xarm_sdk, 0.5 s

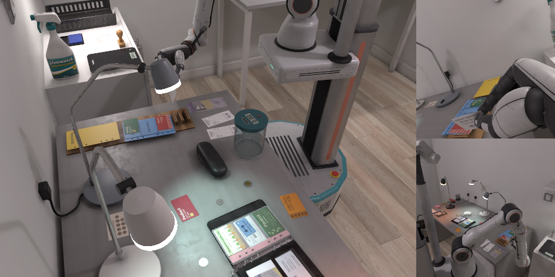R 587 94 101, 8 90 -43, 96 4 26, 0, tips 22 56 177, 23 74 179, 9 62 98, -14 58 88, -31 57 79. Base. Camera 618 1254 809, -11 -74 -66, -99 16 -1
arm.set_servo_cartesian([587.3, 93.6, 101.2, 148.7, -59.7, 120.0])
arm.set_gripper_position(0)
arm.move_thumb(21.9, 55.6, 176.6)
arm.move_index(23.4, 73.9, 178.5)
arm.move_middle(9.1, 62.4, 98.5)
arm.move_ring(-13.8, 58.3, 87.6)
arm.move_little(-30.5, 56.6, 79.3)
base.move(0.0, 0.0, 0.0)

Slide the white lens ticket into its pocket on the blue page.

arm.set_servo_cartesian([598.9, 101.8, 99.4, 170.2, -64.3, 103.6])
arm.move_thumb(22.8, 64.1, 173.6)
arm.move_index(24.9, 65.4, 175.5)
arm.move_middle(9.1, 62.4, 96.3)
arm.move_ring(-14.3, 58.8, 84.9)
arm.move_little(-30.1, 57.1, 77.5)
base.move(-0.1, 0.0, 0.0)
